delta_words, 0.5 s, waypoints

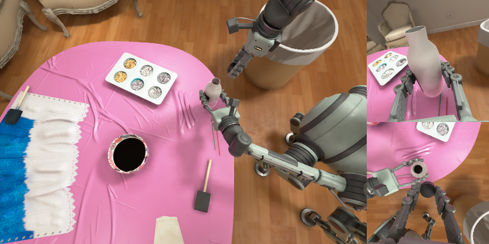R 145 496 360, -24 97 3, 30 4 95, 35. L 80 629 342, -27 34 90, 96 7 26, 54. Camera 732, -4 94 34, 100 4 0

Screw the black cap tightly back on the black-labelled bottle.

R right 0 close 11 L right 54 down 2 away 30 tipaway 3 cw 1 tipright 4 close 9
